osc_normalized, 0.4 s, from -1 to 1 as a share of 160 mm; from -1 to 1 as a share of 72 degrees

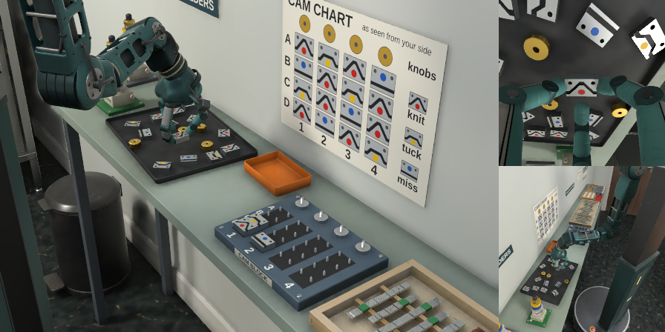R 198 337 51, -14 13 -98, -96 -25 10, 31, tips 0 -28 152, 24 14 152, -14 8 149. Base. Camera 462 -976 729, -7 86 -50, 100 7 -1

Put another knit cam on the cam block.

[0.277, -0.116, 0.151, 0.050, 0.109, -0.462, 0.76, 0.000, 0.000, 0.000, 0.002, 0.001, -0.002, 0.000, 0.000, 0.000, 0.000, 0.000, 0.000]
